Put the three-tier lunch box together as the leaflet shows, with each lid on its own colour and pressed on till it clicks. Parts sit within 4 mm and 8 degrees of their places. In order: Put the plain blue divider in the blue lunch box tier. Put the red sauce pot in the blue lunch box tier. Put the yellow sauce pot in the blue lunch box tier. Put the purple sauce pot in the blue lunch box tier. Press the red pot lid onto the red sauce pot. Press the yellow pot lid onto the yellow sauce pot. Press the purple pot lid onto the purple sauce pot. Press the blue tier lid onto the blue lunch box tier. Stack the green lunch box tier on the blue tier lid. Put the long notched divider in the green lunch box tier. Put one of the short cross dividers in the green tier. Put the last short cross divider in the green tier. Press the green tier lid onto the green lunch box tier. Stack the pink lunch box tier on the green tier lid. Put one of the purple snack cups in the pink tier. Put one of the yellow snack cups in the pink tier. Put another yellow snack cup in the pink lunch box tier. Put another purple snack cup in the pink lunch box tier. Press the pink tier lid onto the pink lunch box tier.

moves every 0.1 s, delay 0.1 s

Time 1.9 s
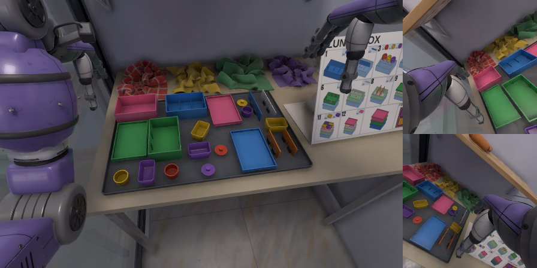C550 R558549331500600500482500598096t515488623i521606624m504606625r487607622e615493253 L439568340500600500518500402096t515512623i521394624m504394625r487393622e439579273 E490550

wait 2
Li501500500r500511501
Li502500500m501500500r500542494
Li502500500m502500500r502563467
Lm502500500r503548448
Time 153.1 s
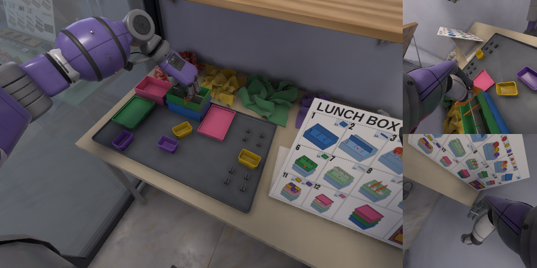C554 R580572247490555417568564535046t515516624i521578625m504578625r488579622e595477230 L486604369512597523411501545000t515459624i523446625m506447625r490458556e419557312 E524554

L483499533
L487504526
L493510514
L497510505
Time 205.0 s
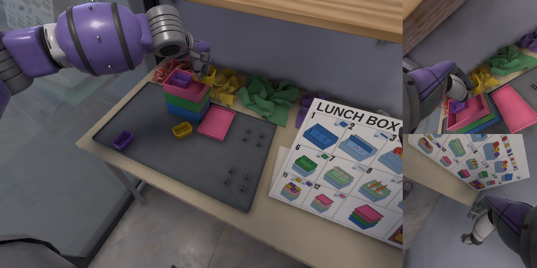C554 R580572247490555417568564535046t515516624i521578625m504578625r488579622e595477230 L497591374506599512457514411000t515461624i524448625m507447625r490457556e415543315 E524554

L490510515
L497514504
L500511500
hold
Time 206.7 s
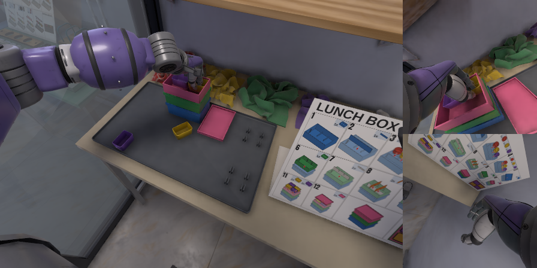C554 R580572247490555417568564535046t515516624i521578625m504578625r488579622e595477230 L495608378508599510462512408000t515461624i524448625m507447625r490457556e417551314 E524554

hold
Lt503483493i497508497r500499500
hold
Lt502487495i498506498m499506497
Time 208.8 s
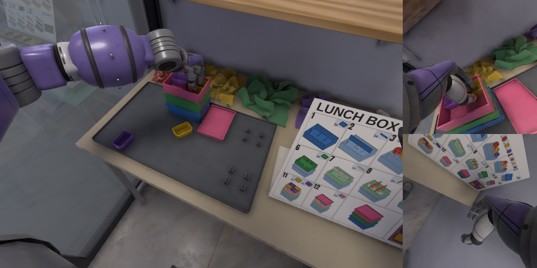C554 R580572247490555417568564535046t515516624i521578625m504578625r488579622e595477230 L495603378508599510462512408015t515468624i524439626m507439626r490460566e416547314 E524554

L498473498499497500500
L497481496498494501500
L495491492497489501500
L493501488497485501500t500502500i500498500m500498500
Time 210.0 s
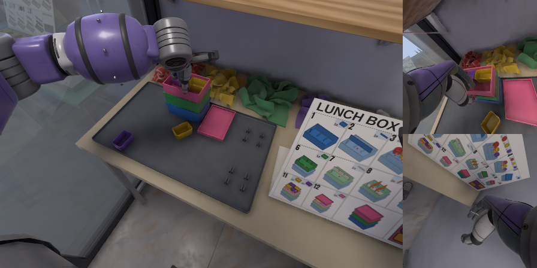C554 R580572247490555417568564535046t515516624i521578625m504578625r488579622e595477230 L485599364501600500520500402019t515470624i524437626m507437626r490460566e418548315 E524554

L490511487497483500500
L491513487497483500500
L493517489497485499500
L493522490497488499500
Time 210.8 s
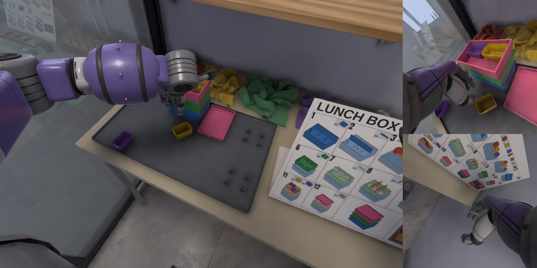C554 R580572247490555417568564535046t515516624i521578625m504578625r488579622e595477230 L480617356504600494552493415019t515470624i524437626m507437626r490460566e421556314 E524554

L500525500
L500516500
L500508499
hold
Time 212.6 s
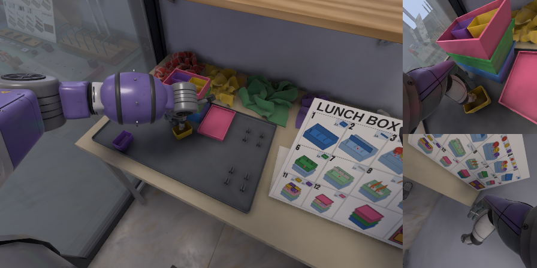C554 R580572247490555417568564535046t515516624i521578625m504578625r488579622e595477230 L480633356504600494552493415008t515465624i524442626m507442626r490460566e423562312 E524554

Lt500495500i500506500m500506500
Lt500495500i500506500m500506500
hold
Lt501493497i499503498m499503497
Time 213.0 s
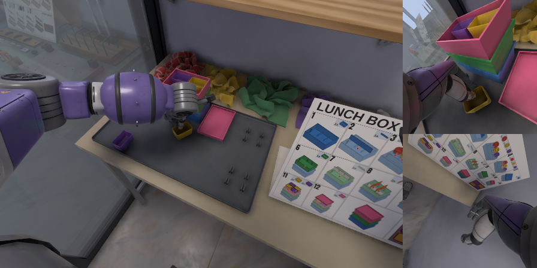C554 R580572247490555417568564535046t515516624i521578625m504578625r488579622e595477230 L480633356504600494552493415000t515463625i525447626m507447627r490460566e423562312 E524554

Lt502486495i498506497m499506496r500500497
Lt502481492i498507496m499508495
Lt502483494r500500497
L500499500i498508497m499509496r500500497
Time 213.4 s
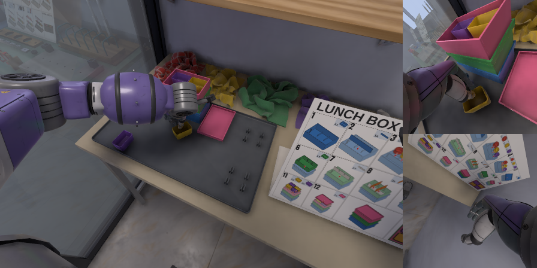C554 R580572247490555417568564535046t515516624i521578625m504578625r488579622e595477230 L480633356503600494552493415000t515460624i524447625m507447625r490460563e423562312 E524554

L500491500
L500480500r500500497
L501473500
L500469500t502483493r500499497e495485504
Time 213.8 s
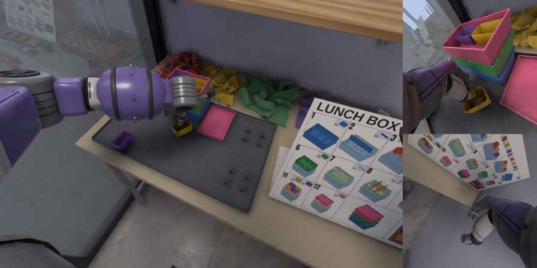C554 R580572247490555417568564535046t515516624i521578625m504578625r488579622e595477230 L480626356504600494552493415000t515461624i524448625m507448626r490460559e421559313 E524554

L500468500e496484505
L500467500
L500467500r500499499
L500467500
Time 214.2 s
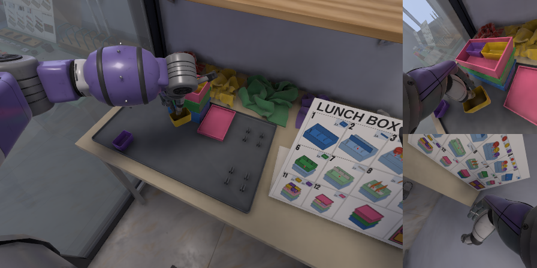C554 R580572247490555417568564535046t515516624i521578625m504578625r488579622e595477230 L480611356504600494552493415000t515460624i524448625m507447626r490459557e419553314 E524554

L500468500
L500469501500501500500r499499499
L500475506500506500500
L500483512499511500500
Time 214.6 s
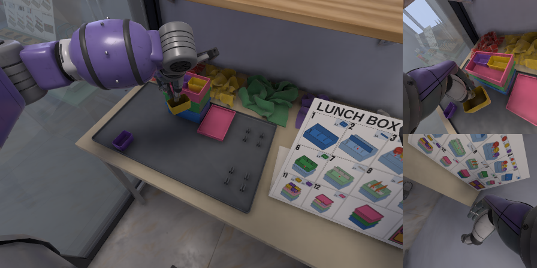C554 R580572247490555417568564535046t515516624i521578625m504578625r488579622e595477230 L480598357503600495549494413000t515460624i524448625m507447626r489457556e418548315 E524554

L500489516498515500500
L500494518498518500500e492490498
L500496518499519499500e492491498
L500497517499518499500e494494498
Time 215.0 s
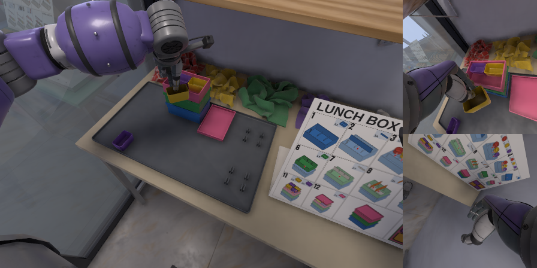C554 R580572247490555417568564535046t515516624i521578625m504578625r488579622e595477230 L480595365502600491524491403000t515460624i524448625m507447626r489457556e415545315 E524554

L500497518499518499500
L500497519499518499500
L500499517499518500500
L500498517499518500500
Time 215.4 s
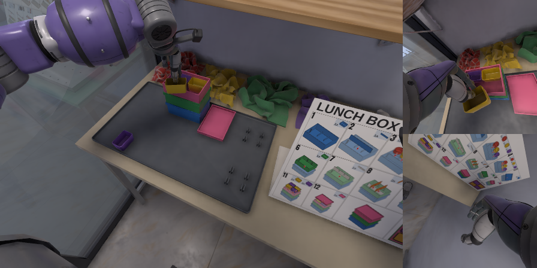C554 R580572247490555417568564535046t515516624i521578625m504578625r488579622e595477230 L480594373499599489497489401000t515460624i524448625m507447626r489457556e414543314 E524554

L500498518499518500500
L500499518499518500500
L500500517499517500500
L500501516499516500500
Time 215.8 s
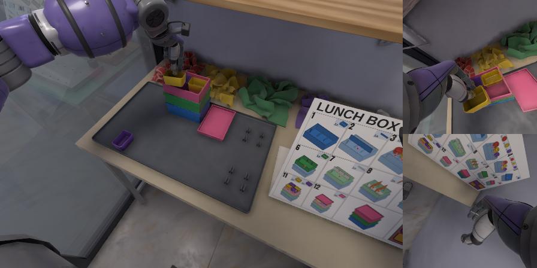C554 R580572247490555417568564535046t515516624i521578625m504578625r488579622e595477230 L480593380496599487471486405000t515460624i524448625m507447626r489457556e416543316 E524554

L500503513500513500500
L501505508500509500500
L500504504500505500500
hold
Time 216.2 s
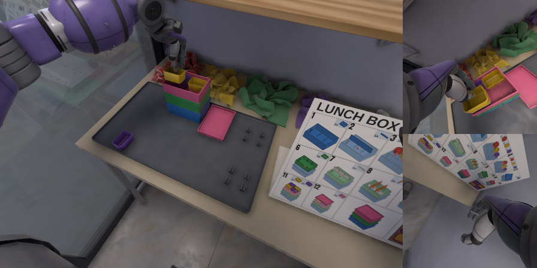C554 R580572247490555417568564535046t515516624i521578625m504578625r488579622e595477230 L480595384494599487457486411000t515460624i524448625m507447626r489457556e419543317 E524554

hold
hold
L499501499503499499500
L499501498506499498500
L498501498508499498500
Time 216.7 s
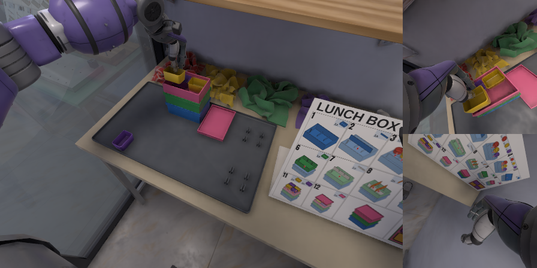C554 R580572247490555417568564535046t515516624i521578625m504578625r488579622e595477230 L480595384495599490457489410000t515460624i524448625m507447626r489457556e416544315 E524554

L499502498508499498500
L499505498505500498500
L499509499502500499500e496500498
L500515500
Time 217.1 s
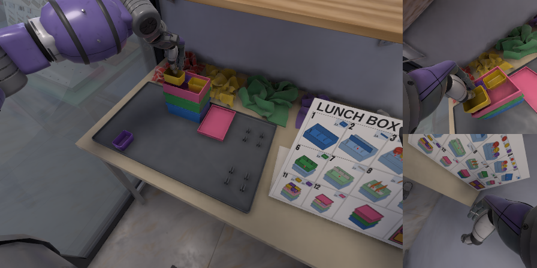C554 R580572247490555417568564535046t515516624i521578625m504578625r488579622e595477230 L479597384498600500457499410000t515460624i524448625m507447626r489457556e413545313 E524554

L501517501
L500516500
L500512500
L500506500
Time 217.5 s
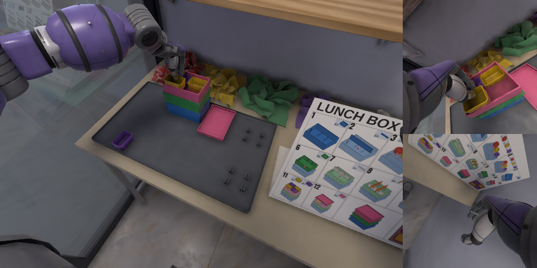C554 R580572247490555417568564535046t515516624i521578625m504578625r488579622e595477229 L479603384498600500458499409000t515460624i524448625m507447626r489457556e413547313 E524554

L500502500
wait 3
L500501500
hold
hold
Lt501491497i499504498m499505497
Lt500499500i500500501m500501500
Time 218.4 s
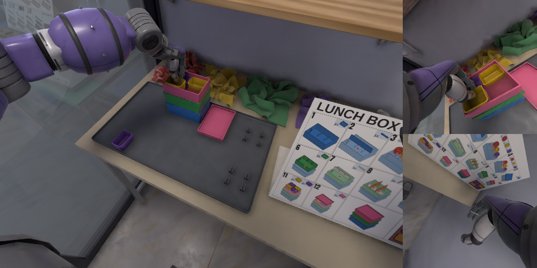C554 R580572247490555417568564535046t515516624i521578625m504578625r488579622e595477230 L479604384498600500458499409000t515461624i524448625m507448626r489457556e413547313 E524554

Lt500501500i500499500m500499500
Lt500501500i500498500m500498500
Lt500501499i500497499m500497500
L499500500t500502499i501494500m500496500
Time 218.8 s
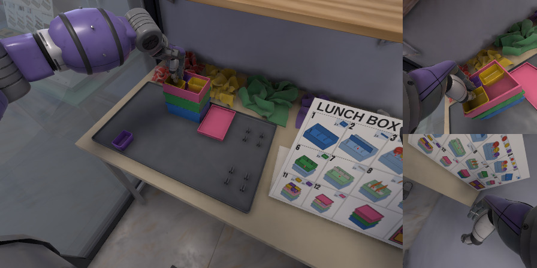C554 R580572247490555417568564535046t515516624i521578625m504578625r488579622e595477230 L479604384498600500458499409001t514464625i524448626m507447625r489457556e413547313 E524554

Lt500506499i500489498m500490500r500501504
L500500500t500505500m500490500r500501505
Lt501502501i499496500m500494501r501501505
Lm500500501r501501505
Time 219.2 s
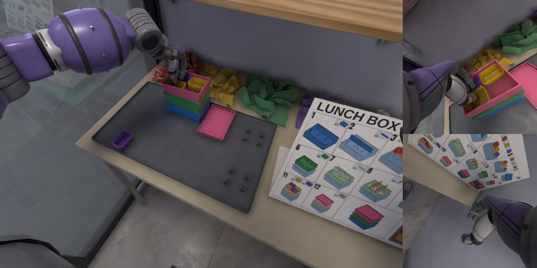C554 R580572247490555417568564535046t515516624i521578625m504578625r488579622e595477230 L479604384498600500458499409016t514469624i524437625m507437625r489458560e413547313 E524554

Lm500502500r500501505
Li500501500r500501504
hold
hold
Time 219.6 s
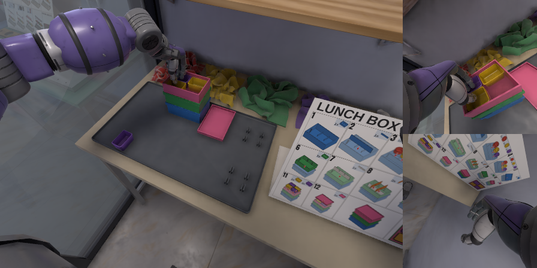C554 R580572247490555417568564535046t515516624i521578625m504578625r488579622e595477230 L479604384498600500458499409015t515468625i524438625m507438625r490460566e413547313 E524554

L500490500
L499480499500499500500
L494480495500495500500
L488485491500490500500
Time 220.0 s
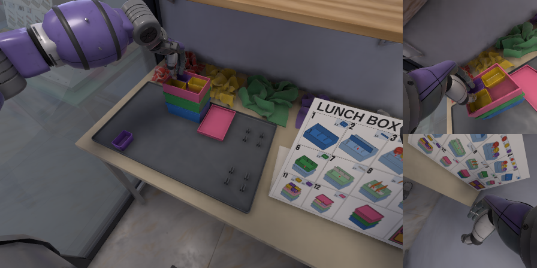C554 R580572247490555417568564535046t515516624i521578625m504578625r488579622e595477229 L478598383498600500461499408015t515468625i524438625m507438625r490460566e412545312 E524554

L483493488499486500500
L481502485499484500500t500502500i500498500m500498500
L480507484499483500500
L479509484499482500500
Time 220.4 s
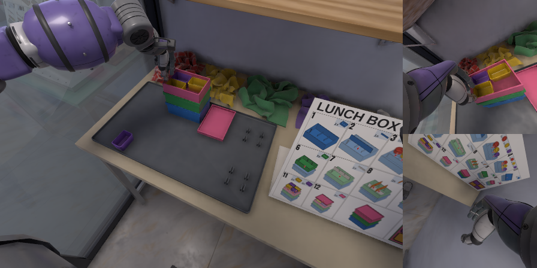C554 R580572247490555417568564535046t515516624i521578625m504578625r488579622e595477230 L470597377498600499483498401017t515469625i524437625m507437625r490460566e406543308 E524554

L479510483499482500500
L478511483499482500500
L478511484499482500500
L479511484499482500500e492496493
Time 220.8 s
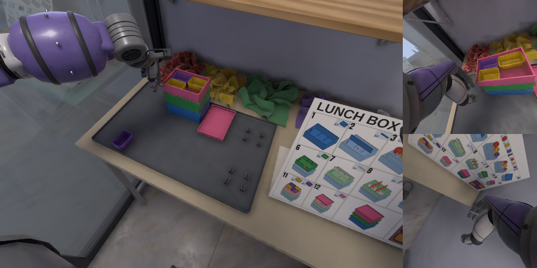C554 R580572247490555417568564535046t515516624i521578625m504578625r488579622e595477230 L461602369500600497511497401019t515470625i524437625m507436625r490460566e401543304 E524554

L479512483499482500500
L480511484499483500500
L479513483499482500500
L479512484499482500500
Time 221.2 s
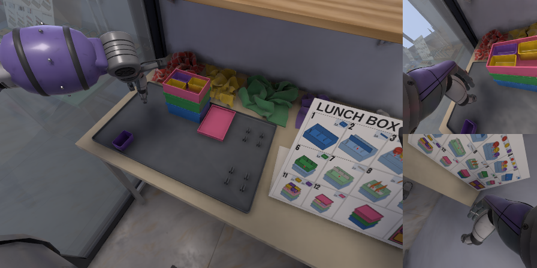C554 R580572247490555417568564535046t515516624i521578625m504578625r488579622e595477230 L451607362501600496538496408019t515470625i524436625m507436625r490460566e397543301 E524554

L479513484499482500500
L479513484499483500500
L479513483499483500500
L479514484499482499500
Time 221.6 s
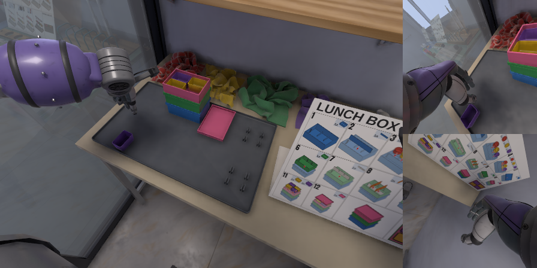C554 R580572247490555417568564535046t515516624i521578625m504578625r488579622e595477230 L442613355502600496561495421019t515470625i524436625m507436625r490460566e394543298 E524554

L479516483500482499500
L479517483500482500500
L479518484499482500500
L481520485499484500500
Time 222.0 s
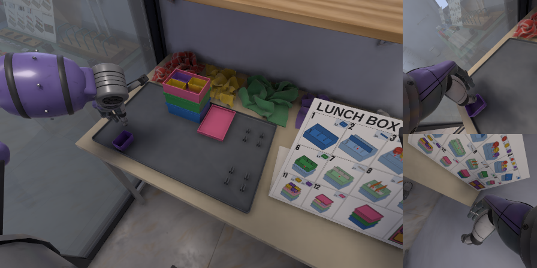C554 R580572247490555417568564535046t515516624i521578625m504578625r488579622e595477230 L433620348505600497581494441019t515470625i524436625m507436625r490460566e392543295 E524554

L485520488500488500500
L490518492500492500500
L496511497
L499503500500499500500
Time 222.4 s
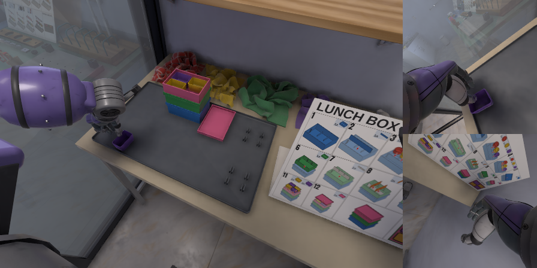C554 R580572247490555417568564535046t515516624i521578625m504578625r488579622e595477230 L428628344505600497588494452019t515470625i524436625m507436625r490460566e392545295 E524554

L500500500
hold
L501501500
L500506501
L500511501
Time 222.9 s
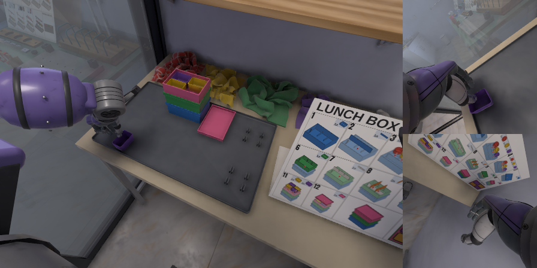C554 R580572247490555417568564535046t515516624i521578625m504578625r488579622e595477230 L428628344505600497588494452019t515470625i524436625m507436625r490460566e392545295 E524554

L500513500
L500512500
L500507500
hold
